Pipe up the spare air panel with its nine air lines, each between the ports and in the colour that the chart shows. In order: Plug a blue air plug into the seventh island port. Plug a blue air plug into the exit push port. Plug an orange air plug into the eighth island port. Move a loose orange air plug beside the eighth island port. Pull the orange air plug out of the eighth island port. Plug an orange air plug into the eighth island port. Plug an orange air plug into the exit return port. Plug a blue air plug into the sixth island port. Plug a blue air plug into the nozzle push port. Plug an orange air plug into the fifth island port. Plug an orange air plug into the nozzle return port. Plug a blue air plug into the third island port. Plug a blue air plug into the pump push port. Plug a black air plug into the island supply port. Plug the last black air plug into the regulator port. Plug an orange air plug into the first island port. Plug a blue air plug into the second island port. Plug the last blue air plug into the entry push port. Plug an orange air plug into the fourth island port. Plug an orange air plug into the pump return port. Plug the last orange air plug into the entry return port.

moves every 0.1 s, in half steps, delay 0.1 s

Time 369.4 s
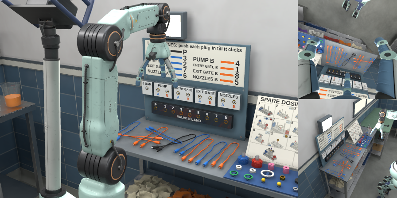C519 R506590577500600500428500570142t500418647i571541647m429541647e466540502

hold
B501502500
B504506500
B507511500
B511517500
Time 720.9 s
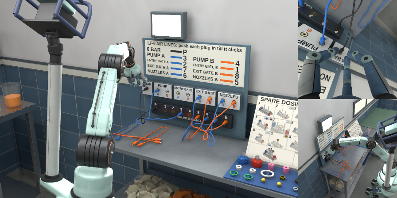C519 R478637724526587542416500554016t500468646i506503646m492504647e456579610

R462518423494550503500
R466522427494558505500
R471522429494562505500
R475524428495564507500
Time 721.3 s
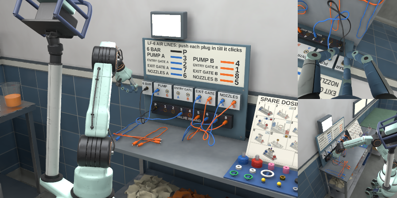C519 R472640709536588530437499578016t500468646i506503646m492504647e453574605

R479526430495568509500
R485530435495572511500
R492534439497574512500
R496536440497574514500
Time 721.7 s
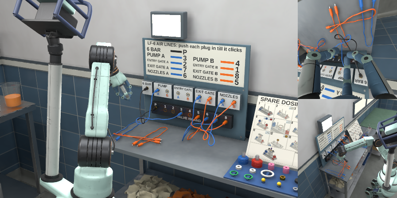C519 R467646693540591508482499598016t500468646i506503646m492504647e451573604

R500534442500576516500
R502534443504574516500
R502536443505576514500
R502538445505576512500
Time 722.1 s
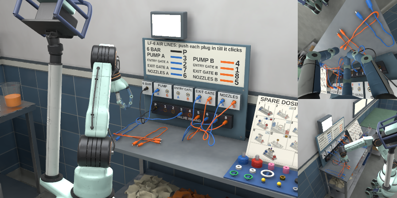C519 R466654680529595489537499593016t500468646i506503646m492504647e453573603

R505540449507576509500
R505542451507576507500
R507542453504578504500
R508544461498576498500
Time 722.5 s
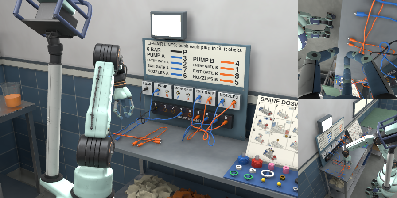C519 R466663669513597482582499558016t500468646i506503646m492504647e457571599

R509548467490576497500
R509550469483578496500
R509548471478576496500
R509552473474576499500
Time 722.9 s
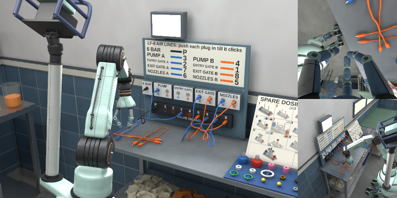C519 R468674659500595469600499496016t500468646i506503646m492504647e462575604

R511556475472576503500
R514562482471574509500
R518562498471564513500
R532548533481544510500
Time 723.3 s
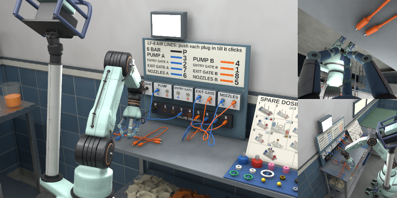C519 R469684655479588457586496449016t500468646i506503646m492504647e468583611

R541530564490522505500
R532514561496508502500
R520506540
R510502519
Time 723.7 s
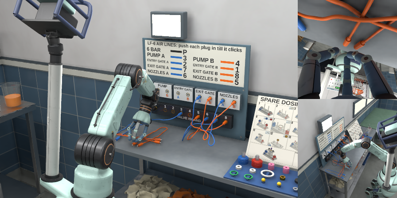C519 R476691665464581454573494432016t500468646i506503646m492504647e476598622

R503500506
hold
hold
R501504508502490500500
